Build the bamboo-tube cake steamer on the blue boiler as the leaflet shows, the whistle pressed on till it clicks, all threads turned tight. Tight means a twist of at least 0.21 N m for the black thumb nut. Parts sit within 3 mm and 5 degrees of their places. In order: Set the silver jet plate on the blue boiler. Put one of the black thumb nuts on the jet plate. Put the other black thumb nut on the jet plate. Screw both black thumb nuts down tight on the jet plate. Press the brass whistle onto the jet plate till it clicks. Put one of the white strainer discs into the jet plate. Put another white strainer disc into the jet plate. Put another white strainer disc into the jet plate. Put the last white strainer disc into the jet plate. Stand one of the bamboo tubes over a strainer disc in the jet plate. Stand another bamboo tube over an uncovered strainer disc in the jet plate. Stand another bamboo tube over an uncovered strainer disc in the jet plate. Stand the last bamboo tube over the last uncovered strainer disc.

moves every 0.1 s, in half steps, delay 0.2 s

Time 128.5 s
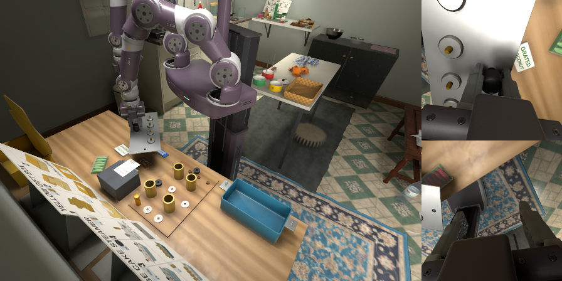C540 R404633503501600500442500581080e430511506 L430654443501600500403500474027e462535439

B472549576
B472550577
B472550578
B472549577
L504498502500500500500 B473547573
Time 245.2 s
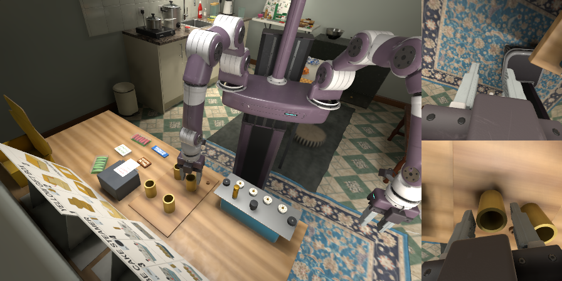C540 R492674392500600501404500526055e500550408 L631647333500600500408500539038e627538378

hold
hold
R500498500
R500478500
R499450503
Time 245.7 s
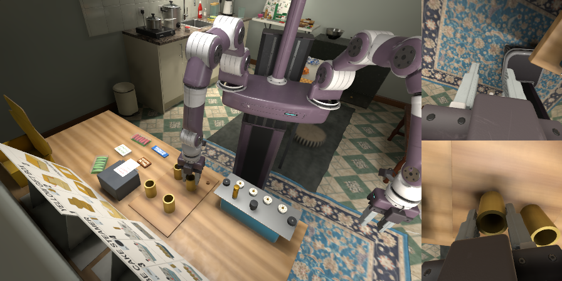C540 R493674392500600500404500526042e500551407 L631647333500600500408500539038e627538378

R500416504
R502390503
R512380500
R527386490
R560416475
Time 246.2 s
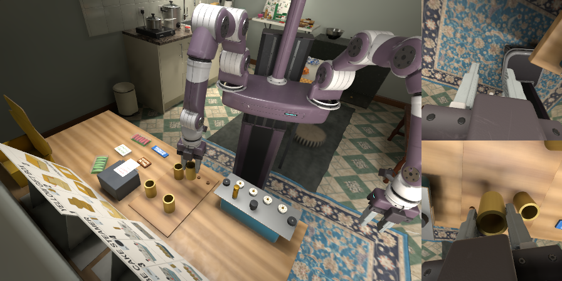C540 R493650392499600499404500526042e505530417 L631647333500600500408500539038e627538378

R592448462
R611476455
R619494452
R620504451
R619506452
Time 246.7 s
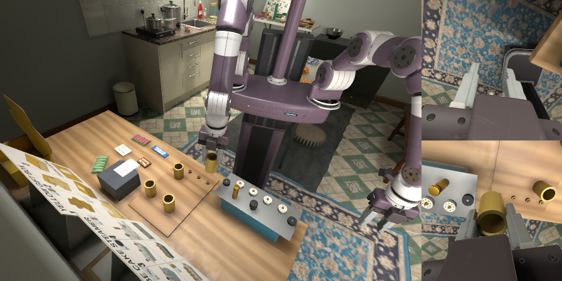C540 R514636383499600500404499526042e519521419 L631647333500600500408500539038e627538378

R619506452
R620508454
R620506454
R617508453
R617512453
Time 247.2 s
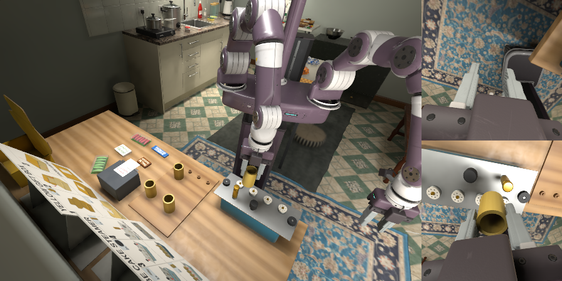C540 R550638368499600500404498526042e542527411 L631647333500600500408500539038e627538378

R612520457
R583530467498500497500
R551536480
R524526492
hold
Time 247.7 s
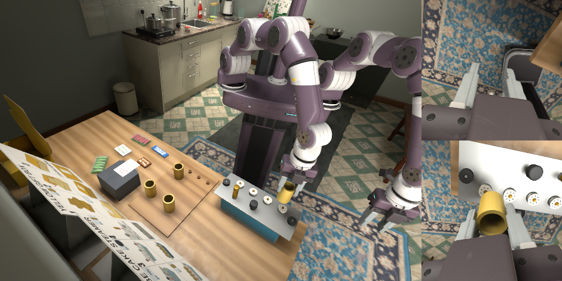C540 R574643358499600501404499526042e554537405 L631647333500600500408500539038e627538378

hold
hold
R498518501
R497534502
R497538502
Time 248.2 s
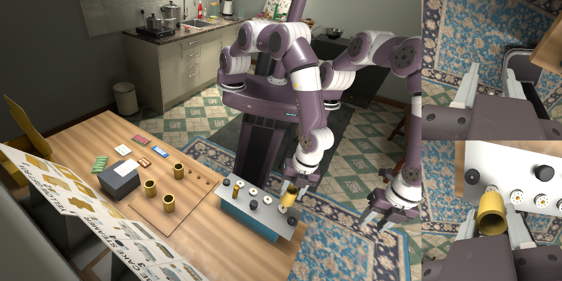C540 R575645358500600500404500526042e556540404 L631647333500600500408500539038e627538378

R498536501
R499530503
R499524503
R498522504
R498520504
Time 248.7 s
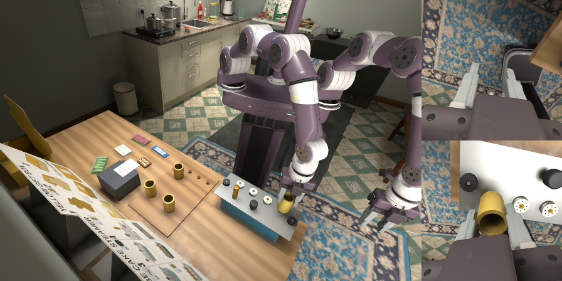C540 R575654358500600500404500527042e557547401 L631647333500600500408500539038e627538378

R499514503
hold
hold
R499500503
hold
hold
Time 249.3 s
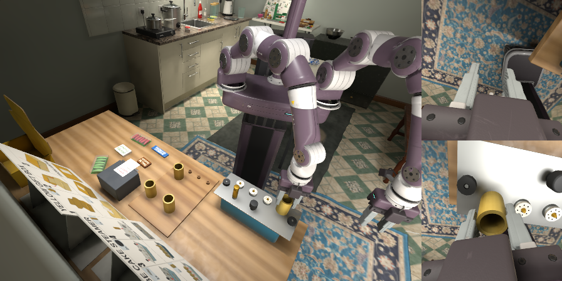C540 R575657358500600500404500526042e557549400 L631647333500600500408500539038e627538378

hold
R499502503500500500510
hold
R498500501
hold
R498492501
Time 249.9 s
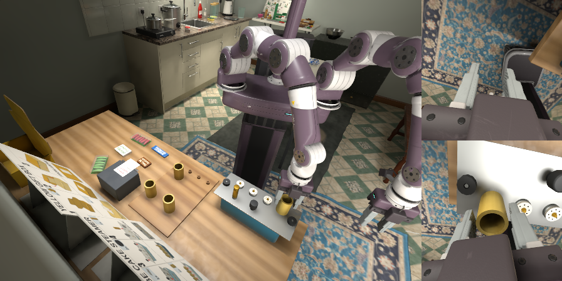C540 R575657358500600500404500527052e557550401 L631647333500600500408500539038e627538378

R499468503
R494440506
R482412513
R460416523
R422466541
